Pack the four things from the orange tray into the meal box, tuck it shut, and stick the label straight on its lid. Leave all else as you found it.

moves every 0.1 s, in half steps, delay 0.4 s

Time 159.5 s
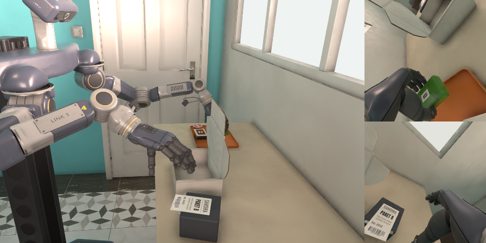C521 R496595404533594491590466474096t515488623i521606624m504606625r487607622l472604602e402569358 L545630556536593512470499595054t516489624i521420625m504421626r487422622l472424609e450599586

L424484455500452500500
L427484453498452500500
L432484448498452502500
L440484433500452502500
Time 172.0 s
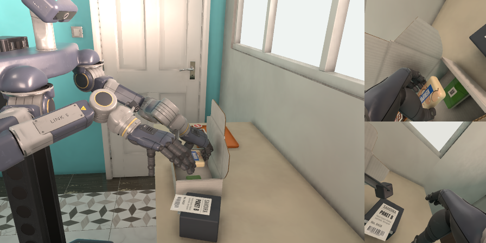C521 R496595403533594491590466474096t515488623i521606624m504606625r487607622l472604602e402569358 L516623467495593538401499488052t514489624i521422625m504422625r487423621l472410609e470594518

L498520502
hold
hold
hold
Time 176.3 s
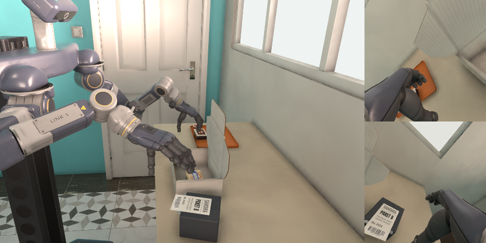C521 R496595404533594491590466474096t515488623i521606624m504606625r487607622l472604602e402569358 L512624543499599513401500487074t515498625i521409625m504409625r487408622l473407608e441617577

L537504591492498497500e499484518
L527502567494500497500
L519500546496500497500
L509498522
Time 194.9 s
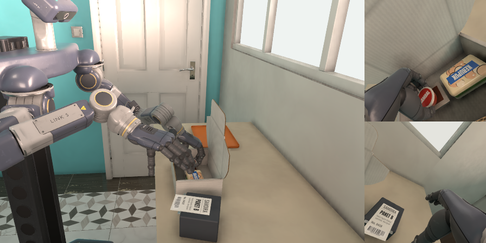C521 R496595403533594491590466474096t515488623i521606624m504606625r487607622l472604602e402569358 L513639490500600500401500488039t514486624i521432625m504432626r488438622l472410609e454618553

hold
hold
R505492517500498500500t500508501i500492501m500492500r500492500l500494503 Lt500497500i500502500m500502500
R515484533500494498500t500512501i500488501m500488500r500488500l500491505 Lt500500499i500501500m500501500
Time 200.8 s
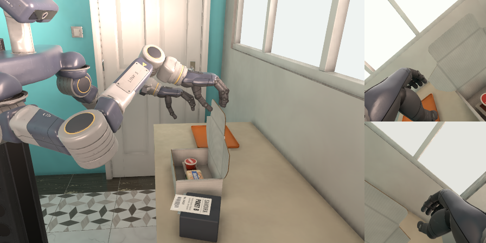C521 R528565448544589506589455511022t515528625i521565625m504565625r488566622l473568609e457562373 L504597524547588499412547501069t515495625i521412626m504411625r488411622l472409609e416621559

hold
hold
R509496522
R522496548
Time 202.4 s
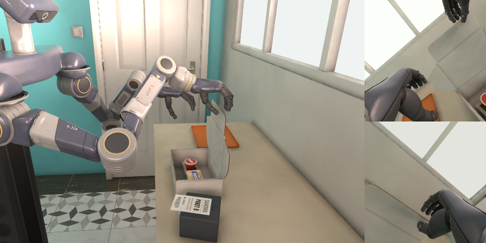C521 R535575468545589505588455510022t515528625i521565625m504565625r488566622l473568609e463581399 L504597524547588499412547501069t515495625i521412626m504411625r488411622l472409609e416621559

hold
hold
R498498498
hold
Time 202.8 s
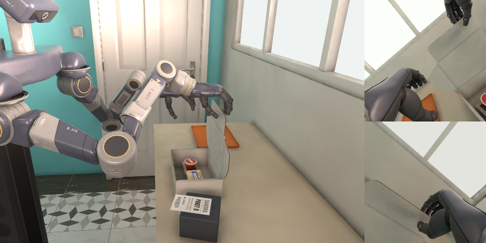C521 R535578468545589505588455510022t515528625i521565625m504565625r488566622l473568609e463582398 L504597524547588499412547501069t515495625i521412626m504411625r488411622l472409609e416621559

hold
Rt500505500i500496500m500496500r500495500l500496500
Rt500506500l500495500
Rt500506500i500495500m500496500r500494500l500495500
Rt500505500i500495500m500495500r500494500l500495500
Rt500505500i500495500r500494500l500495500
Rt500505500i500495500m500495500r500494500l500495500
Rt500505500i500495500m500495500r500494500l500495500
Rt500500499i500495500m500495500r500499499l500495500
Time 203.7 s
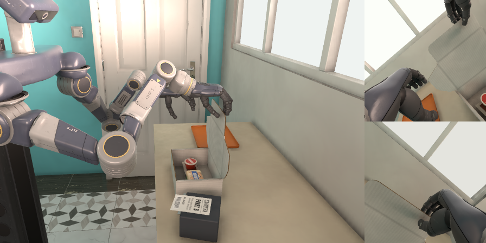C521 R535578468545589505588455510013t515533625i521561625m504562625r488561622l473563609e463582398 L504597524547588499412547501069t515495625i521412626m504411625r488411622l472409609e416621559

Rt500500499i500495500m500495500l500496500
Rt500507498i500498499m500500499r500497499l500496500
Rt501514497i500497498r500499499
Rt502518495i499495497m500500499r500498499
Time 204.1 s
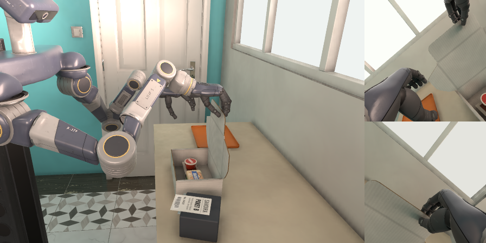C521 R535578468545589505588455511003t515538625i521555626m504556625r487555623l472557609e463582398 L504597524547588499412547501069t515495625i521412626m504411625r488411622l472409609e416621559

R494498497500500498500i499494497m500497499r501497499
R481498495502500490500t501513495i499492497m500496498
R463500492503500482500m500495498r501495498
R455506492504502474500
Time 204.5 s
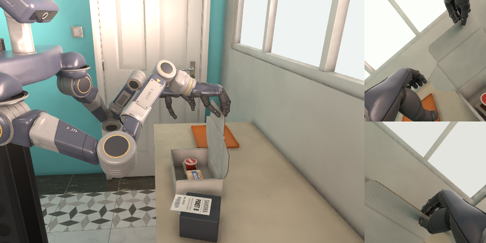C521 R535578468545589505589455511001t515538625i521554626m504555625r487555622l472552609e463582398 L504597524547588499412547501069t515495625i521412626m504411625r488411622l472409609e416621559

R457512493505502468500m501496498
R459520493504500464500
R461528493504500462500e465560466
R466538494506500463500e461560469
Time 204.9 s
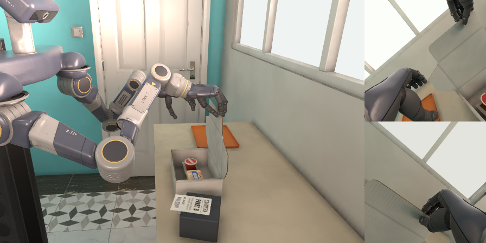C521 R532578467551586506585449510000t515540624i521554625m504555625r487556622l472551609e461586395 L504597524547588499412547501069t515495625i521412626m504411625r488411622l472409609e416621559

R475546494506500464500e455562476
R485554495506502464500t501511496l502498499e452562482
R494560497506502466500t501512496i500492497m500496498r501497499l501498499
R500558498504500466500
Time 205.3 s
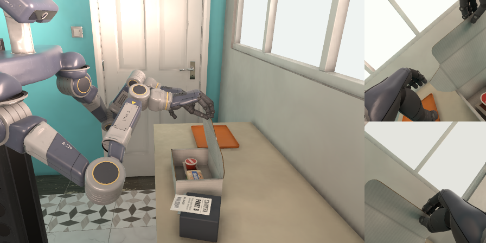C521 R523580466573568508568427508000t515540624i521555626m504555625r487556622l472552610e455597389 L504597524547588499412547501069t515495625i521412626m504411625r488411622l472409609e416621559

R500550498504500466500
R502546498505500468500
R506542499505500472500
R508538499502500476500
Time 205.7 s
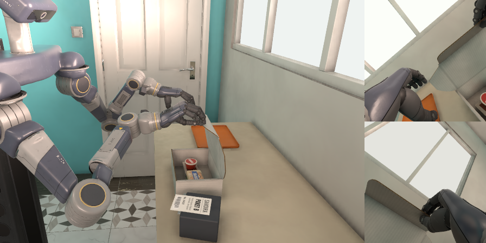C521 R518587466589544510544410505000t515542624i521555626m505556625r487556622l472551609e446610384 L504597524547588499412547501069t515495625i521412626m504411625r488411622l472409609e416621559

R510534500502500478500
R512530500501500480500t501514495r499500500
R512526500503500482500
R508518499502500490500
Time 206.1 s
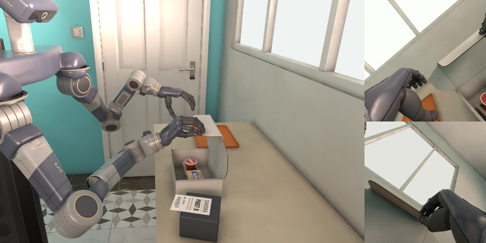C521 R519595466597520511520402502000t515541624i521555626m504556625r488555622l472550609e440616384 L504597524547588499412547501069t515495625i521412626m504411625r488411622l472409609e416621559

hold
R504506499
hold
R498500500500500500500
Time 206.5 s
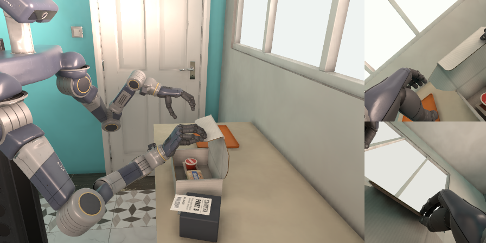C521 R521599466599503512503400500000t515541624i521555626m504556625r487556622l472551609e441616387 L504597524547588499412547501069t515495625i521412626m504411625r488411622l472409609e416621559

hold
R500502498
hold
R498498500500500500500
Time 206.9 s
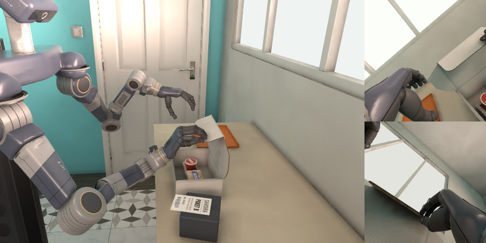C521 R521600466599501512501400500000t515541624i521555626m504556625r487556622l472551609e441616387 L504597524547588499412547501069t515495625i521412626m504411625r488411622l472409609e416621559

hold
hold
hold
Rt502513495m500497499 Lm500501500l500501500
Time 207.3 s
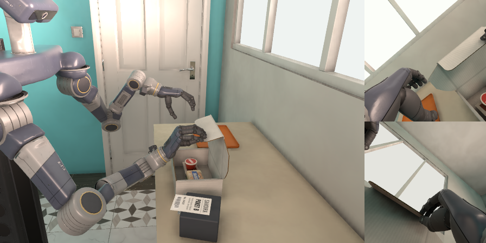C521 R520599466599500512500400499000t515541624i521555626m504556625r487556622l472551609e441616387 L504597524547588499412547501069t515495625i521412626m504411625r488411622l472409609e416621559

R504506499t501506498i499496499m500498500 Lt500498500r500502500
R508512499497502506500t500499500i500501500m500501500r500501500 Lt500493500i500503500m500502500
R508512499t500498500i500502500m500502500r500502500l500502500 Lt500498500i500501500m500501500
R506508499t500497500i500502500m500503500r500503500l500504500 Lt500495500i500503500m500502500
Rt500496500i500503500m500503500r500504500l500505500 Lt500502500i500500499m500501500
Rt500490500i500507499m500508499r500508500l500510500 Li500500499
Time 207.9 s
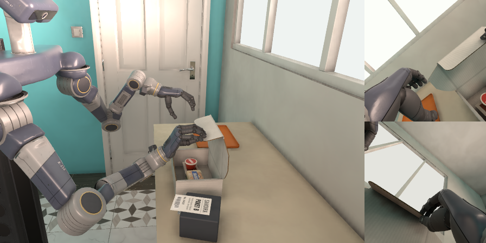C521 R520599466599499512500400499000t515541624i521556626m504556625r487556622l472551609e441616387 L504597524547588499412547501068t515495625i521412626m504412625r488411622l472411609e416621559

Rt500483500i500516498m500516499r501510499l500519500 Li500499500
Rt500477500i500523498m500523499r500520500l500525501
Rt500477500i499529497m500528499r500520500l499523501
Ri500515500m500514500r501517500l501514500
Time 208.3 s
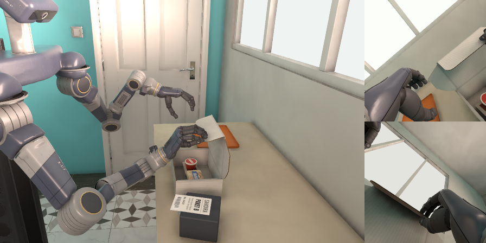C521 R521600466599502512502400500009t515537624i521561626m504561626r487560622l472555609e441616387 L504597524547588499412547501062t515491625i521414625m504413625r488413622l472410609e416621559

Ri500503501m500502501r501514498
Ri500495502m500496501r501509498l501504499
Ri500496501r500504499
Ri500497500m500497500r500495501
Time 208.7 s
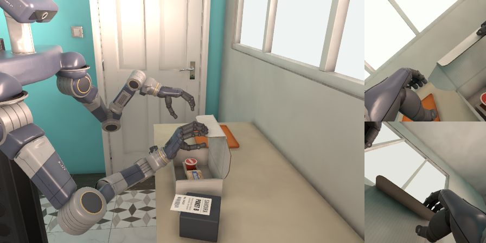C521 R521600466599502512502400500055t515515625i521585624m504585625r487581622l471581610e441616387 L504597524547588499412547501064t515493625i521413625m504413625r488413622l472410609e416621559

Ri500497500m500497500r500493501
Ri500497500m500497500r500494501
R494492497499500508500m500497500
R488482496499500518500i500497500
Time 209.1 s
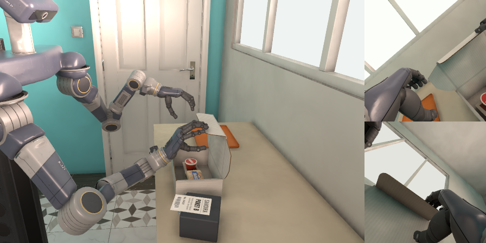C521 R521600466599502512502400500067t515507624i521589625m504589625r488595620l472588609e441616387 L504597524547588499412547501064t515493625i521413625m504413625r488413622l472410609e416621559

R481474491497500530500
R476470486495500540500
R473468479495500544500e487504482
R474472475494500546500i500501500m500501500e498494486
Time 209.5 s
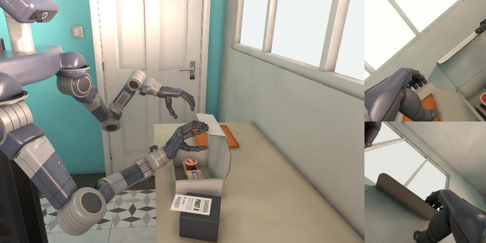C521 R521600466599505512504400501065t515507624i521587625m504587626r488588622l472589609e441616387 L504597524547588499412547501064t515493625i521413625m504413625r488413622l472410609e416621559

R477478470494500548500e509482485 L508498501500502498500
R480482464494498548500e519472483 L521500506500504498500
R491492446492494547500e513464462 L535502508499508496500
R505504420490490547500e497456433 L547500510499510494500
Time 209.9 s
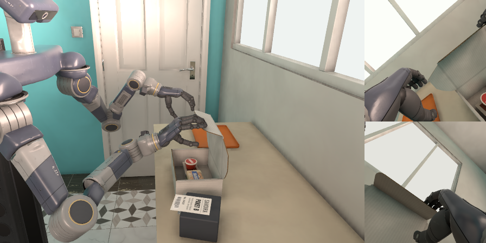C521 R517595463594532511532405504064t515507624i521585625m504586626r488588622l472589609e437618382 L504597524547588499412547501064t515493625i521413625m504413625r488413622l472410609e416621559

R517510401490486547500e484446414 L553500513499512492500
R525514397492482545500e478438415 L559500514499514492500
R548512419495480532500e481442432 L560500516499514492500
R575510450499476516500 L560502516499514492500
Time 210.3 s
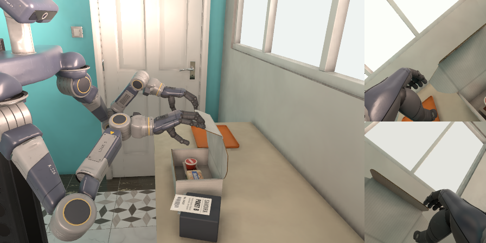C521 R513592455576564510563423509065t515507624i521587625m504587626r488588622l472589609e439613377 L509597525548587497413549504064t515493625i521413625m504413625r488413622l472410609e416621560

R593508475502476502500 L562504516497514491500
R601508493503478492500 L562504516497512491500
R599510504506480489500e532470514 L552506505499510492500
R594512510506482489500 L540510489501506494500
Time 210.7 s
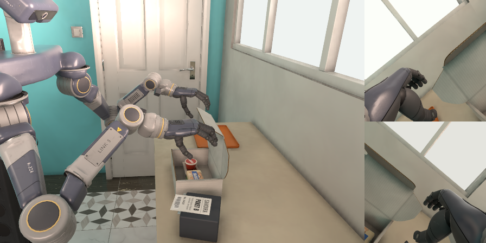C521 R519596434552585513582447522065t515507624i521587625m504587626r488588622l472589609e435600359 L523598528552585492416553513064t515493625i521413625m504413625r488413622l472410609e419618562

R570514518503486492500 L528510480500504498500
R539518531 L515510480
R515518531500498498500 L504506487
R501508516 L499502494
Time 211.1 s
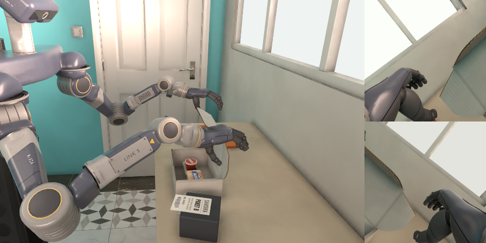C521 R541597431550583524575444535065t515507624i521587625m504587626r488588622l472589609e440592359 L536599531556582485421558520064t515493625i521413625m504413625r488413622l472410609e424614563

hold
hold
hold
hold
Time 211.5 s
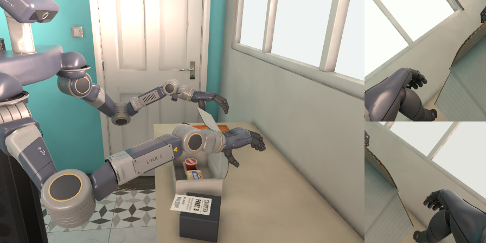C521 R552601436551581528571441539065t515507624i521587625m504587626r488588622l472589609e446589364 L541601527556581485422558522064t515493625i521413625m504413625r488413622l472410609e428614561

R498500502
R498500502 L498498502
R498500502
hold
hold
